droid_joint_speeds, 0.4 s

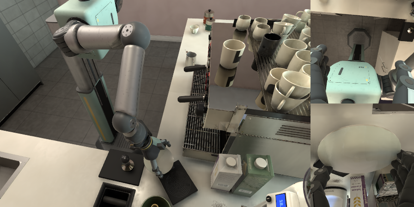R joints 107 9 123 95 64 -7 73, 523 -517 97, 37 10 -92, -9 99 8, 116, tips 0 -69 145, 23 66 145, 0 65 146, -23 66 148. L joints 162 3 -125 77 73 107 36, 333 -49 635, 0 0 -100, 0 -100 0, 126, tips 0 76 145, 23 -74 147, 0 -74 147, -23 -74 147. Torso joints 871. Camera 614 -862 844, -19 65 -74, 97 23 -5

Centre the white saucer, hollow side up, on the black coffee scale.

[-0.19, 0.38, 0.15, -0.99, -0.14, 0.33, 0.59, 0.20, 0.000, 0.000, 0.000, 0.000, 0.000, 0.000, 0.000, 0.000, 0.000, 0.000, 0.000, 0.000, 0.00, 0.00, 0.00, 0.00, 0.00, 0.00, 0.00, 0.00, 0.000, 0.000, 0.000, 0.000, 0.000, 0.000, 0.000, 0.000, 0.000, 0.000, 0.000, 0.000, 0.000]
